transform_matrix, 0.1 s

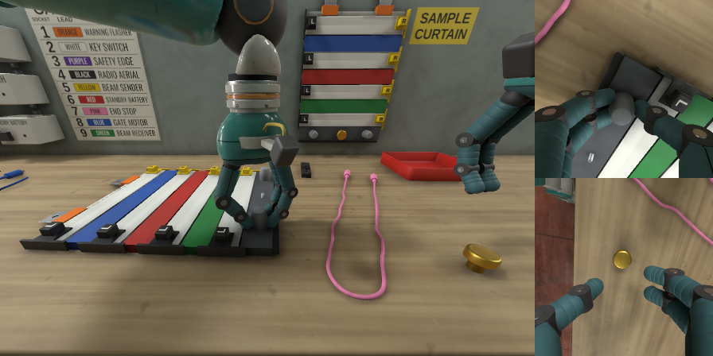R 371 -256 965, 0 0 -100, 98 21 0, 40, tips 0 -30 146, 12 28 147, -12 28 147. L 432 13 891, 0 -1 -100, -38 92 -1, 16, tips 0 17 145, 12 -16 146, -12 -16 146. Base. Head 0 24. Camera 200 0 1055, 91 0 -41, 0 -100 0
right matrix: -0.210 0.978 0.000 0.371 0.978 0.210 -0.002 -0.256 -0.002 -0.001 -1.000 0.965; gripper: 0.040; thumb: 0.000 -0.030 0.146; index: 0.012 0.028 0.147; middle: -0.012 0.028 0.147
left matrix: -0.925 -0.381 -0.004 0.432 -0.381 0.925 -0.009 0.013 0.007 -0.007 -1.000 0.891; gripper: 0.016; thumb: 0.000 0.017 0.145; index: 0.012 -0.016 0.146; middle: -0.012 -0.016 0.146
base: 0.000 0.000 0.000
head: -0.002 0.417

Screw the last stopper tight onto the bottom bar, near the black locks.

right matrix: -0.210 0.978 -0.001 0.371 0.978 0.210 -0.002 -0.256 -0.001 -0.001 -1.000 0.964; thumb: 0.000 -0.029 0.146
left matrix: -0.925 -0.381 -0.004 0.431 -0.381 0.925 -0.009 0.013 0.007 -0.007 -1.000 0.889; gripper: 0.021; thumb: 0.000 0.020 0.145; index: 0.012 -0.019 0.146; middle: -0.012 -0.019 0.146
head: -0.005 0.417
